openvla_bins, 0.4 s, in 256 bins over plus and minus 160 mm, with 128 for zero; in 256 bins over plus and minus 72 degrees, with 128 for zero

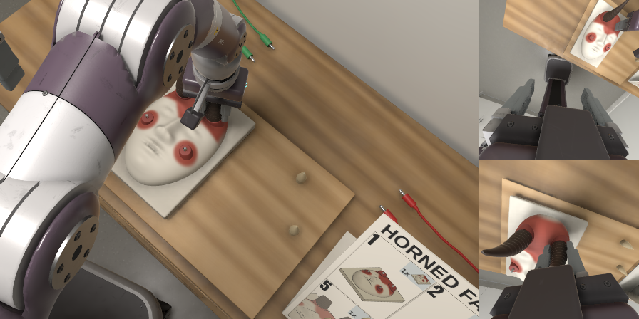R -44 -88 836, -7 35 94, 98 22 -1, 30. L -310 -118 549, -6 35 94, 91 41 -9, 94. Base. Camera 857, 6 -34 -94

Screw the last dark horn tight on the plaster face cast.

128 128 128 126 140 161 1 128 128 128 128 128 128 255 128 128 128
